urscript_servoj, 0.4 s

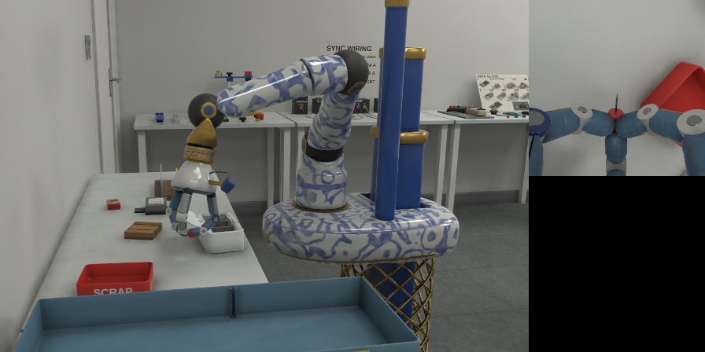R joints 93 -50 107 97 62 60 -9, 475 352 82, 21 19 -96, 97 9 23, 2, tips 0 -11 132, 7 4 132, -8 4 132. Torso joints 382. Base. Camera 594 1426 451, -25 -94 -22, -97 25 1
servoj([1.6214, -0.8807, 1.8648, 1.6951, 1.0906, 1.0531, -0.1552])
rq_move(251)
set_thumb([0.000, -0.011, 0.132])
set_index([0.007, 0.004, 0.132])
set_middle([-0.008, 0.004, 0.132])
set_torso([0.382])
set_base([0.000, 0.000, 0.0000])

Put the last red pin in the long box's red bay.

servoj([1.3657, -0.6859, 1.6676, 2.0657, 1.0208, 0.9180, -0.3907])
rq_move(255)
set_thumb([0.000, -0.007, 0.129])
set_index([-0.001, 0.000, 0.127])
set_middle([0.000, 0.000, 0.127])
set_torso([0.383])
